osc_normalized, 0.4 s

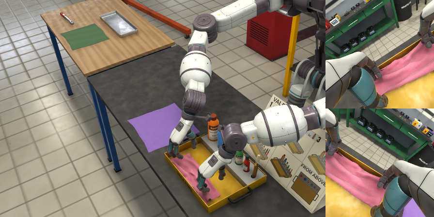R 859 13 67, -15 5 -99, 99 -5 -16, 59, tips 21 14 153, 30 89 154, 6 97 155. L 875 226 70, -16 -2 -99, -98 11 16, 55, tips 21 -20 153, 30 -93 155, 6 -96 155. Base. Camera 1509 1013 1288, -38 -68 -63, -83 55 -9

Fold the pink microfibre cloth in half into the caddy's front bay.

[0.014, 0.008, -0.027, -0.043, -0.020, -0.022, 0.26, 0.000, 0.037, 0.000, 0.000, -0.039, 0.000, 0.000, -0.039, 0.000, 0.012, 0.009, -0.028, 0.043, -0.015, 0.036, 0.30, 0.000, -0.029, 0.000, -0.001, 0.039, 0.000, 0.000, 0.039, 0.000, 0.000, 0.000, 0.000]
